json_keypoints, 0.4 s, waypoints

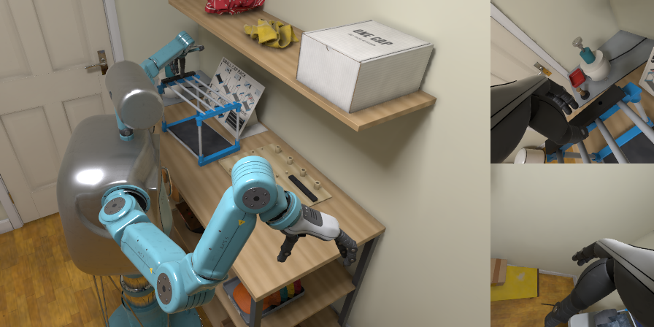R 439 -514 554, 9 -1 -100, 98 -17 9, 96, tips 15 -12 123, 21 106 124, 4 106 125. L 199 831 299, 1 0 -100, 49 -87 0, 36, tips 15 -21 125, 21 -72 126, 4 -72 125. Base. Camera 223 -934 1122, 14 77 -62, 99 -15 4
{"right": {"points": [428.2, -512.7, 673.5, 381.6, -504.4, 548.9, 495.5, -523.9, 559.0], "thumb": [15.0, -12.0, 123.1], "index": [21.2, 105.6, 124.3], "middle": [4.0, 106.3, 125.3]}, "left": {"points": [198.0, 830.9, 419.2, 212.7, 806.9, 299.3, 185.1, 855.5, 299.2], "thumb": [15.1, -21.3, 124.7], "index": [21.5, -71.9, 125.9], "middle": [3.8, -72.2, 125.4]}, "base": [0.0, 0.0, 0.000]}

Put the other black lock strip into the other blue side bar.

{"right": {"points": [428.4, -513.0, 673.2, 381.9, -504.7, 548.6, 495.8, -524.2, 558.7]}, "left": {"points": [218.8, 805.1, 446.1, 227.3, 780.7, 325.7, 211.4, 833.2, 326.5], "thumb": [15.1, -22.0, 124.7], "index": [21.5, -71.8, 125.9], "middle": [3.8, -72.1, 125.4]}}
